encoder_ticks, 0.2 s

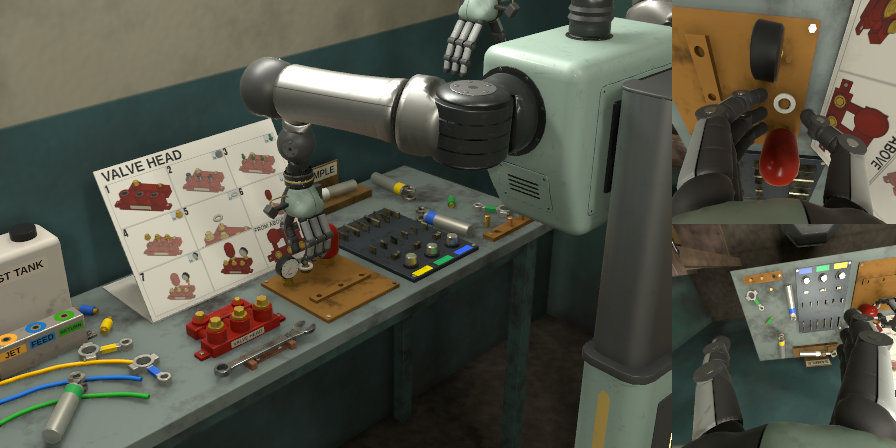R joints 152 35 -133 110 -74 44 62, 476 -242 396, 0 0 -100, 0 100 0, 126, tips 0 -75 145, 23 74 147, 0 74 147, -23 74 147. L joints 93 22 -117 78 -66 10 -30, 583 158 50, -4 0 -100, 100 5 -4, 38, tips 0 29 145, 23 -27 147, 0 -27 147, -23 -27 147. Torso joints 783. Base. Camera -693 1105 873, 70 -57 -43, -64 -77 -3
3774,2450,537,3300,1205,2545,2753,126,0,-75,145,23,74,147,0,74,147,-23,74,147,3110,2297,716,2938,1292,2161,1709,38,0,29,145,23,-27,147,0,-27,147,-23,-27,147,783,0,0,2048

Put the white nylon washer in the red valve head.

3774,2450,536,3300,1205,2545,2753,126,0,-75,145,23,74,147,0,74,147,-23,74,147,3089,2288,711,2920,1306,2153,1704,38,0,29,145,23,-26,147,0,-27,147,-23,-26,147,783,0,0,2048
